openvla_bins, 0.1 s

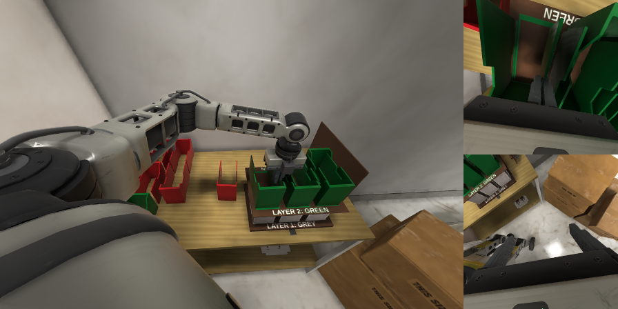R 425 257 65, 11 42 90, 96 20 -21, 110. L 157 84 533, -1 73 68, 100 -4 5, 3. Base. Head 38 43. Camera 637, 0 -73 -68

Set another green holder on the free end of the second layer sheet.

128 128 128 128 128 128 255 128 129 129 128 128 128 0 128 128 128 128 128
